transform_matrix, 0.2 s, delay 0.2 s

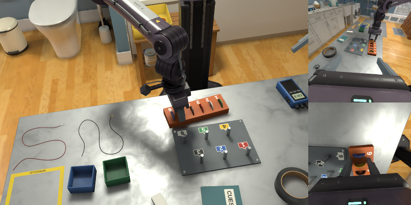R 571 -166 37, -2 11 -99, -98 -21 0, 46. L 569 214 211, 29 -83 -47, -94 -33 0, 110. Camera 1198 -235 787, -67 -1 -74, 7 100 -7
right matrix: 0.207 -0.978 -0.022 0.571 -0.971 -0.208 0.115 -0.166 -0.117 -0.003 -0.993 0.037; gripper: 0.046
left matrix: 0.153 -0.943 0.295 0.569 -0.444 -0.332 -0.832 0.214 0.883 -0.004 -0.470 0.211; gripper: 0.110

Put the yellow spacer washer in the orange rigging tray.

right matrix: 0.208 -0.978 -0.013 0.571 -0.969 -0.208 0.130 -0.165 -0.130 -0.015 -0.991 0.040
left matrix: 0.152 -0.943 0.295 0.570 -0.445 -0.332 -0.832 0.213 0.883 -0.005 -0.470 0.211
